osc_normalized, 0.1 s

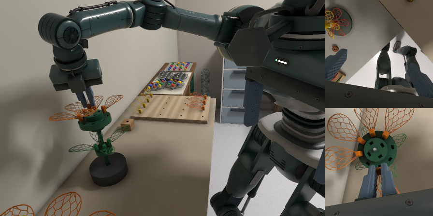R 574 -160 285, -3 -35 -94, -100 9 0, 9. L 312 237 345, 0 0 -100, -1 -100 0, 110. Base. Camera 512 404 518, -23 -86 -46, -95 30 -9

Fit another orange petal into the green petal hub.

[0.000, -0.001, -0.039, 0.000, 0.000, 0.000, 0.88, 0.000, 0.000, 0.000, 0.000, 0.000, 0.000, -1.00, 0.000, 0.000, 0.000]
